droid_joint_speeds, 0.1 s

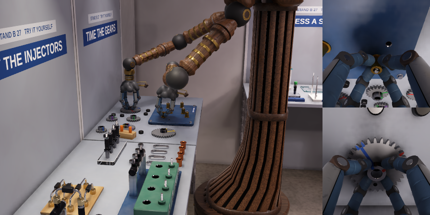R joints 31 61 -96 75 63 -77 3, 734 -129 31, 0 0 -100, 70 71 0, 34, tips 0 -27 179, 28 0 180, 0 27 180, -26 0 179. L joints 44 53 -115 119 35 -89 40, 487 46 50, 19 0 -98, -70 70 -14, 15, tips 0 18 177, 17 0 177, 0 -17 176, -17 0 177. Torso joints 444. Base. Camera 163 2208 742, 15 -95 -29, -99 -15 0

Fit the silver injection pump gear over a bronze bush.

[0.00, 0.00, 0.00, 0.01, 0.00, 0.00, 0.01, 0.92, 0.000, 0.098, -0.055, -0.128, -0.001, -0.097, -0.002, -0.121, -0.096, 0.118, 0.000, -0.090, 0.00, -0.01, -0.01, -0.02, -0.01, 0.02, 0.00, 1.00, 0.000, 0.000, 0.000, 0.000, 0.000, 0.000, 0.000, 0.000, 0.000, 0.000, 0.000, 0.000, 0.000, 0.000, 0.000, 0.00]
